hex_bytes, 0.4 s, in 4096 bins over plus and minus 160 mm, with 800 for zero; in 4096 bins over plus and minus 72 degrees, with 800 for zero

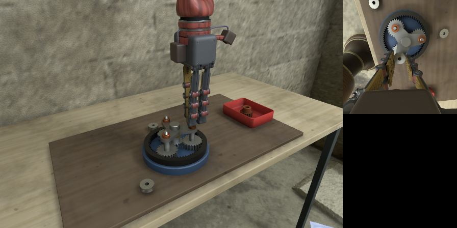R 42 242 465, -1 100 0, -41 0 91, 27. Base. Camera 367, -2 46 89, 100 3 0

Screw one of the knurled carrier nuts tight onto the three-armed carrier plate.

8048088037F67F8D45D42800800800
